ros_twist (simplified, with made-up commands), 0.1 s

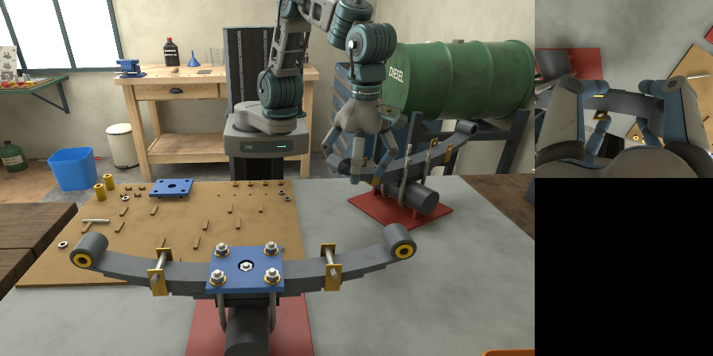R 554 242 159, 0 0 -100, -31 -95 0, 72, tips 0 -46 157, 45 0 157, 0 45 157, -46 0 157. Base. Camera 1216 35 487, -89 1 -46, 2 100 -2

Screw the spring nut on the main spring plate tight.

twist: {linear: {x: 0.000, y: 0.000, z: 0.000}, angular: {x: 0.00, y: 0.00, z: 0.00}}
gripper: {position: 0.068}
thumb: {thumb_x: 0.000, thumb_y: -0.021, thumb_z: 0.003}
index: {index_x: 0.000, index_y: 0.000, index_z: 0.000}
middle: {middle_x: 0.000, middle_y: 0.000, middle_z: 0.000}
ring: {ring_x: -0.021, ring_y: 0.000, ring_z: 0.004}
cmd_vel: {linear: {x: 0.000, y: 0.000}, angular: {z: 0.00}}
